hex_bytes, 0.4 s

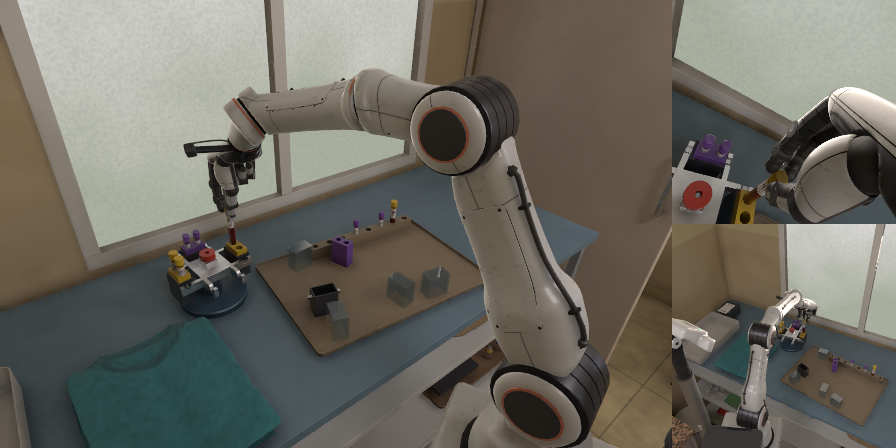R -245 490 879, -5 100 3, -48 -5 87, 8, tips 21 50 176, 34 79 178, 9 81 177, -15 61 79, -31 60 72. Base. Camera 709, 1 52 85, 100 -1 0

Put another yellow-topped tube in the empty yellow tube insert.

7F97FE820800800800FFF800800800800800800800800800800800800800800800800800800
